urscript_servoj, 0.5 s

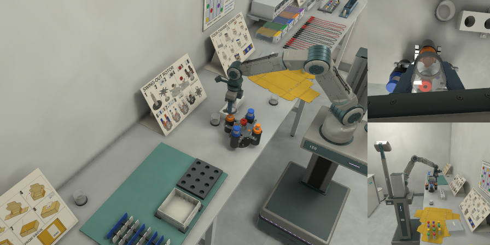R joints 40 33 -35 93 21 61 -2, 284 -487 1001, -1 0 -100, -98 -18 1, 48. Torso joints 513. Base. Camera 1440 39 2083, -59 -42 -69, -57 82 -1
servoj([0.7024, 0.5826, -0.6177, 1.6162, 0.3645, 1.0602, -0.0295])
rq_move(144)
set_torso([0.513])
set_base([0.000, 0.000, 0.0000])

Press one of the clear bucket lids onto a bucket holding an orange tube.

servoj([0.7291, 0.6252, -0.5950, 1.6060, 0.3876, 1.0605, -0.0470])
rq_move(160)
set_base([0.000, 0.000, 0.0002])
